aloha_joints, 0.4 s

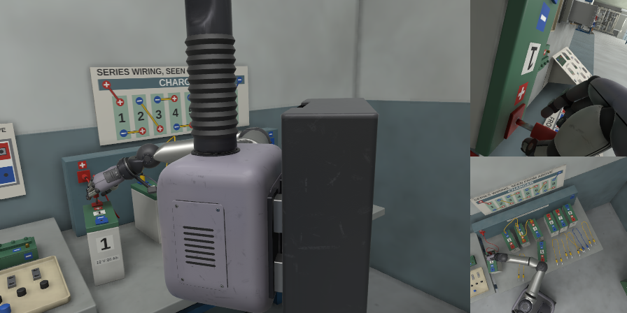R joints 96 88 79 110 -93 -23 -63, 552 -313 196, 75 -29 -60, 37 93 2, 18, tips 13 19 104, 13 61 105, 6 37 62, -8 34 55. Torso joints 704. Base. Camera -119 422 503, 31 -92 -22, -95 -31 -4
[1.670, 1.528, 1.383, 1.915, -1.620, -0.399, -1.108, 0.22, 0.013, 0.019, 0.104, 0.013, 0.061, 0.105, 0.006, 0.037, 0.062, -0.008, 0.034, 0.055, 0.704, 0.000, 0.000, 0.000]

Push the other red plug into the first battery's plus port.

[1.741, 1.468, 1.434, 1.822, -1.438, -0.617, -1.176, 0.22, 0.013, 0.017, 0.105, 0.013, 0.061, 0.105, 0.006, 0.036, 0.062, -0.008, 0.034, 0.055, 0.704, 0.000, 0.000, 0.000]
